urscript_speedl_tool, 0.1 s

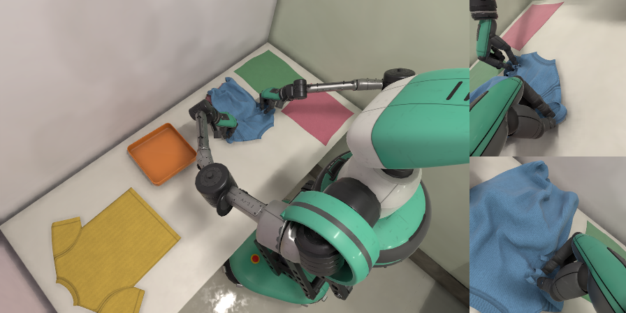R 224 974 754, -7 100 -7, -76 -1 65, 0, tips 16 35 125, 17 51 125, 6 44 64, -9 41 58, -21 40 52. L 64 965 598, 3 100 -6, -90 0 -44, 0, tips 13 -41 125, 16 -52 126, 6 -45 62, -10 -43 56, -22 -42 51. Base. Camera 992, 9 88 46, 100 -10 0

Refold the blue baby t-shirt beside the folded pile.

speedl(in_tool([0.000, 0.000, 0.000, 0.00, 0.00, 0.00]), a=5) # right
rq_move(255) # right
set_thumb([0.000, 0.000, 0.000]) # right
set_index([0.000, 0.000, 0.000]) # right
set_middle([0.000, 0.000, 0.000]) # right
set_ring([0.004, 0.017, -0.004]) # right
set_little([-0.005, 0.013, -0.013]) # right
speedl(in_tool([0.000, 0.000, 0.000, 0.00, 0.00, 0.00]), a=5) # left
rq_move(255) # left
set_thumb([0.000, 0.000, 0.000]) # left
set_index([0.000, 0.000, 0.000]) # left
set_middle([0.000, 0.000, 0.000]) # left
set_ring([0.000, 0.000, 0.000]) # left
set_little([0.000, 0.000, 0.000]) # left
set_base([0.000, 0.000, 0.00])
